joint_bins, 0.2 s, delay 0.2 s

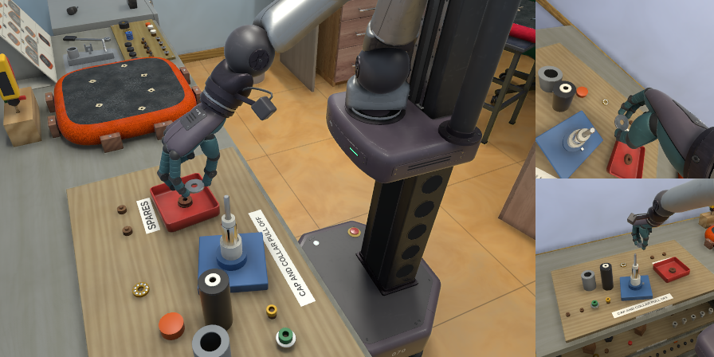R joints -68 21 -54 108 22 22 -4, 527 189 987, 3 1 -100, 99 15 3, 27, tips 14 25 124, 24 66 126, 6 67 125, -10 42 58, -22 41 52. Torso joints 618. Camera 596 759 1478, -25 -72 -65, -94 34 0

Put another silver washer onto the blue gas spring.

114 126 120 130 121 129 139 31 128 128 128 128 128 128 128 128 128 128 128 128 128 128 128 128
